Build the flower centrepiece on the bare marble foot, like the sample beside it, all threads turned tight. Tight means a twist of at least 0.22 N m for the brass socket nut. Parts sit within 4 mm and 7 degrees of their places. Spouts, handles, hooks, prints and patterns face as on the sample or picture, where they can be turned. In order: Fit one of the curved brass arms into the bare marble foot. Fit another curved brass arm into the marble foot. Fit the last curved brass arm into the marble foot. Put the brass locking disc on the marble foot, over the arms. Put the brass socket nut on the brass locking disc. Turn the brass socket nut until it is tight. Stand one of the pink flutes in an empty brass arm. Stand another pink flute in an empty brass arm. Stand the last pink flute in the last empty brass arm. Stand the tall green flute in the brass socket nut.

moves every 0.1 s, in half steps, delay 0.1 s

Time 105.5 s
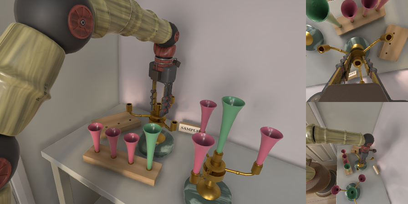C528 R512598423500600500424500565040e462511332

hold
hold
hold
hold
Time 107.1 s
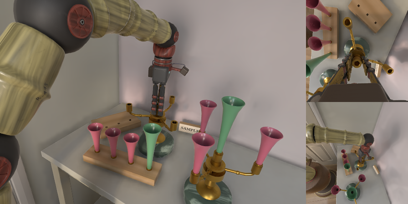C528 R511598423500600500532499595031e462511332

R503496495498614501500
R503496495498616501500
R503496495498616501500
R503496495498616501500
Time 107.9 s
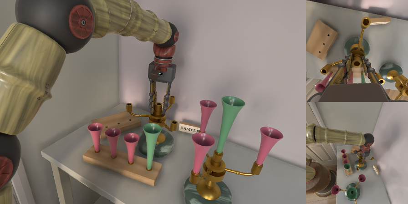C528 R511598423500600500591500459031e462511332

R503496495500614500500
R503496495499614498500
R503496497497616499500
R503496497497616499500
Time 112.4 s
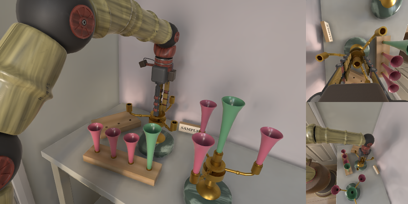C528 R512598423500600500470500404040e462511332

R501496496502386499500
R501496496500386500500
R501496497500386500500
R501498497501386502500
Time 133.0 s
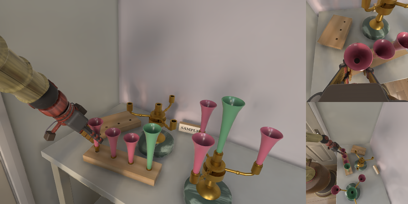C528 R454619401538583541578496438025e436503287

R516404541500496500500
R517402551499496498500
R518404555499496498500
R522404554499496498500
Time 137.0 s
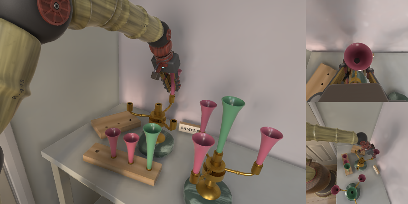C528 R527584447532582546587493452024e457505324

hold
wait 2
R501500496500500500518
hold
hold
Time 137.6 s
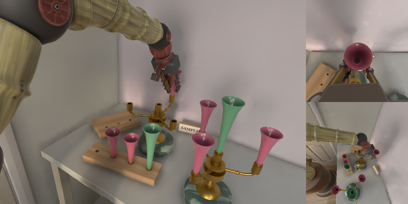C528 R527585447533582546587493452024e457506324

hold
R501498497
hold
hold
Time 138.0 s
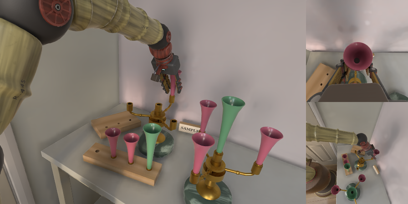C528 R527586447532582546587493452043e457506324

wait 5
R501496496
hold
hold
hold
R488486477
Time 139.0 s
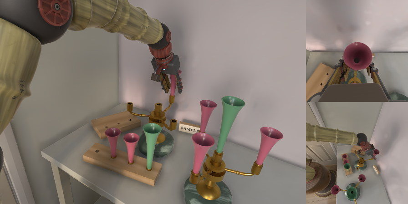C528 R527585446532582546587493452044e457506324

R477472455
R464460436
R458460430502500499500
R449470428501500496500
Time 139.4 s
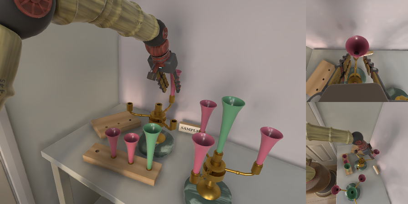C528 R522581439533582547587493452044e452502316

R439482430501502491500
R429498431501504491500
R421508433502506493500
R419514434503512501500
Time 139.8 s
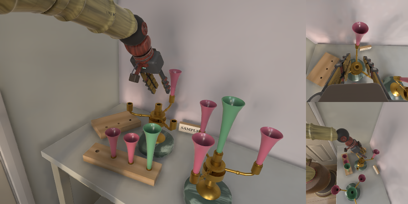C528 R507578422539579548586488450044e440498294

R419522434501516510500
R421528433501516515500
R422534435501516515500
R424536435499516515500
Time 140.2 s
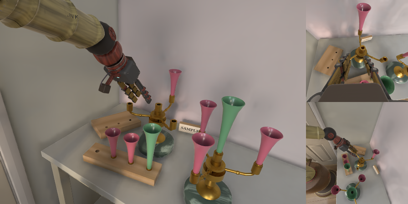C528 R492583411539580546581493442044e436498284

R424538435499514515500
R424540435498512513500
R424542435497512511500
R426548436497512511500
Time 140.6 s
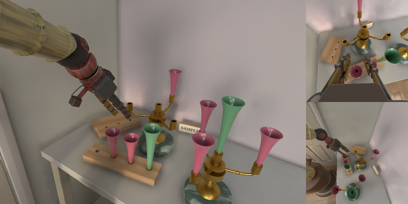C528 R474592396537583542574501433044e434500269

R431554438497512509500
R445568447493510504500
R460580461492508501500
R486586482491504497500
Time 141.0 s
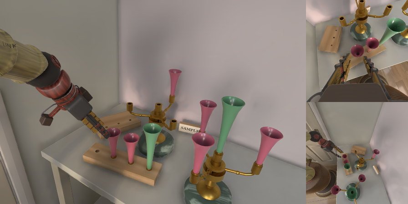C528 R461603385536585538569502428044e436502265

R508576499492502494500
R521554512494500496500
R521530514
R513510508
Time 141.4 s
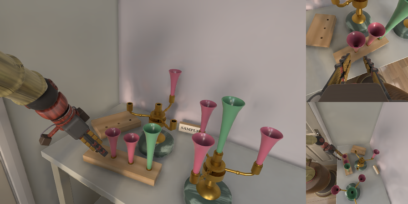C528 R462620386540586532568495426044e436503278

R504500501502500499500
hold
hold
R511504509
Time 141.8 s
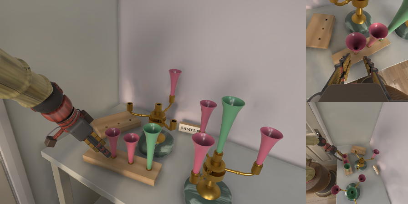C528 R463621386541585532568496426044e436503278

R524512522
R530518528
R530520526
R528516520
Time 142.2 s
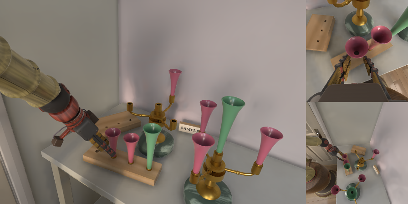C528 R467624390541586532568496426044e436503284

R522510516
R513502508
hold
hold
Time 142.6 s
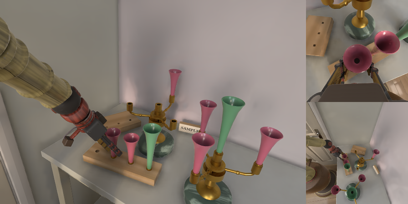C528 R471627394540586532568496426044e436504290

hold
R499498498500500500477
hold
hold
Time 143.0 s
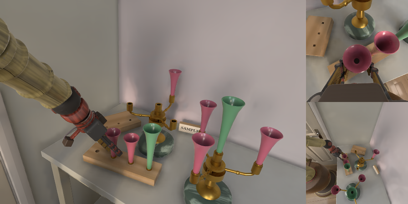C528 R471627394541585532568496427044e436504290

hold
hold
hold
hold
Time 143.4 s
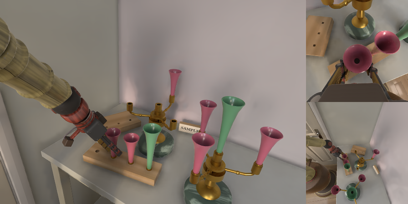C528 R471627394541585532568496426034e436504290

hold
hold
hold
hold
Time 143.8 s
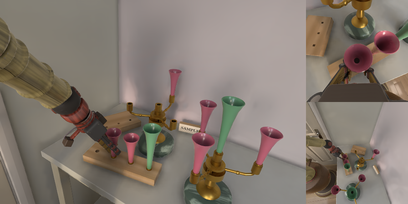C528 R472627394541586532568495426026e436504290

hold
hold
hold
R501476497
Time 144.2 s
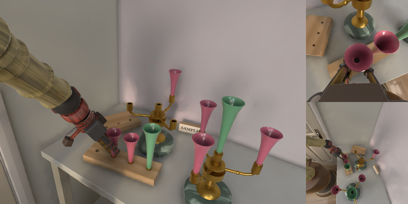C528 R471627394541586532568495426025e436504290

R500456500
R500436500
R503428503500498500500
R511416520500488500500
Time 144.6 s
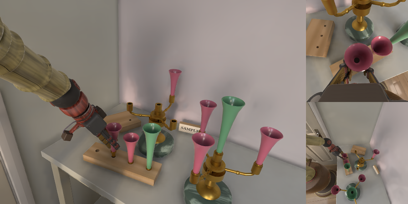C528 R471620395541585532568495427025e436502286

R517410539498480501500
R521408552498474501500
R523410558499472498500
R523410558499470496500
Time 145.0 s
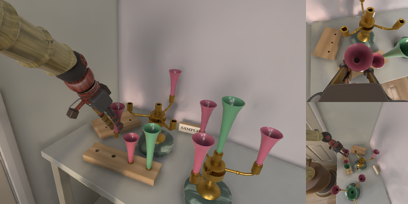C528 R475600403535586537578495438024e436498284

R524410555501470496500
R524410555501472497500
R524414555503472497500
R521434552503472495500
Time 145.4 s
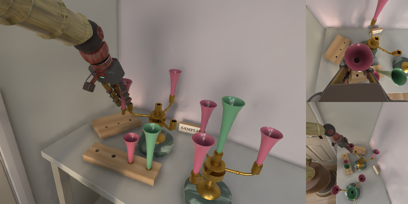C528 R480581416528586543589493456024e437496289

R519460544503476495500
R513496525501486497500
R504516507502494499500
R501516497
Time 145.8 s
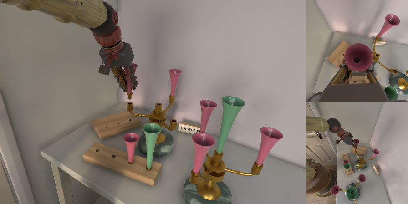C528 R483576424524585547594491468024e439496293

hold
hold
hold
hold
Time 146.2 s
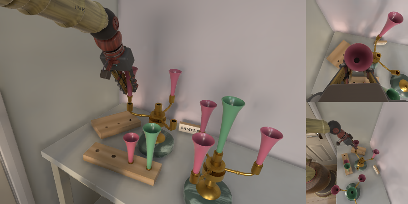C528 R483578424523585548595491469024e439497293

hold
R501498496
R501502496
R501506497
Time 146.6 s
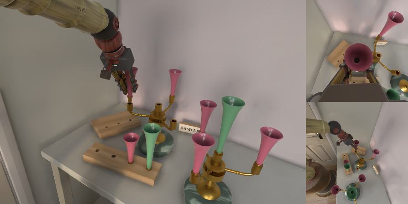C528 R483579424523585547595491469024e439497293

R501506497
R501506497
R501506496
R501506496
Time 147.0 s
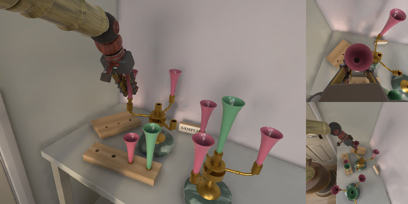C528 R483581424523585547595491469024e439497294

R501506496
R499506498
R499506498
R501506497
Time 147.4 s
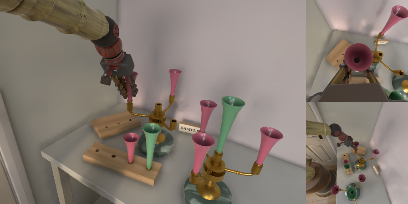C528 R483583424523585548595491469024e439497294

R501506496
R501506496
R501506496
R501504497
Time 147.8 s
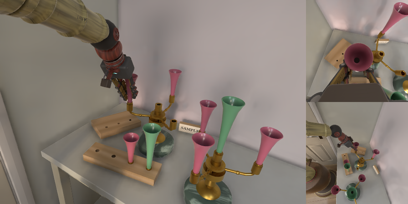C528 R483585424523585547595491469024e439497295

hold
hold
R501500497500500500517
hold
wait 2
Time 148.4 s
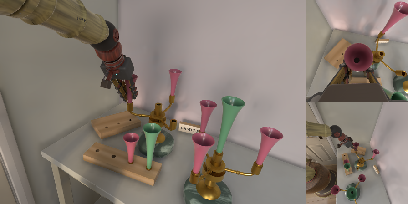C528 R483586424524585548595491469024e439497295

hold
R499496496
hold
hold
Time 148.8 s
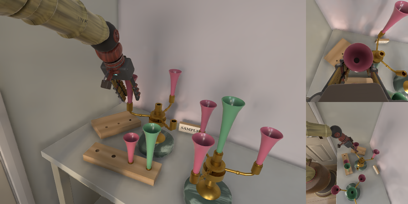C528 R483586424524585548595491469043e439497295

hold
hold
R494484475500500500503
R486472450
R477460432
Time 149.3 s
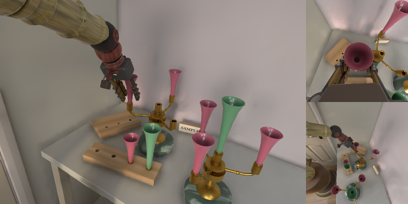C528 R483586422524585547595491469043e439497293

R476462421
R484468413498502501500
R494478405499504503500
R504494398497506503500
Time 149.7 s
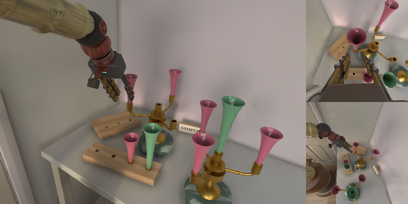C528 R478578407524584548595491469046e434497276

R510510396497508503500
R512540408496508506500
R510568423496508506500
R508590442495508504500
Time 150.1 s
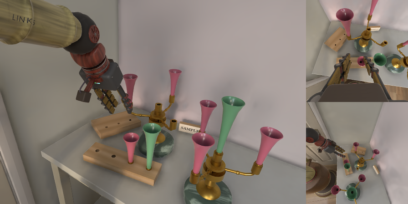C528 R479581386524585546593493464046e427499260

R506596456497508503500
R505600465497508503500
R505598469497508503500
R506592481499506503500
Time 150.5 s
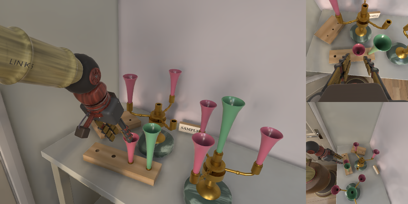C528 R480602377524587543591495459046e425501260

R510580492498506501500
R513556508498504501500
R514530516
R510510511
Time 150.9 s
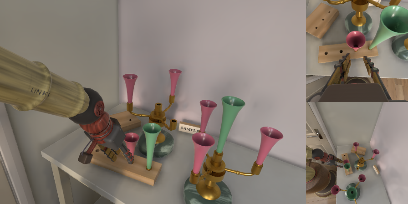C528 R482619376524588540590495456046e429501269

hold
hold
hold
R504506513
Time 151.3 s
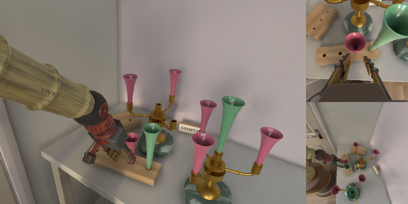C528 R483621377524588540590495456046e430501272

R510516530
R514522537
R518520534
R516514530
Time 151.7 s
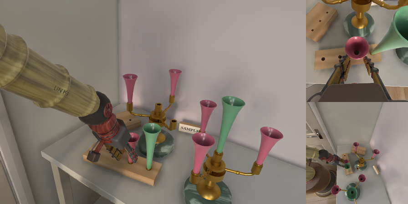C528 R485624383524588540590495456046e434501279

R514510523
R508504512
R503500501
hold
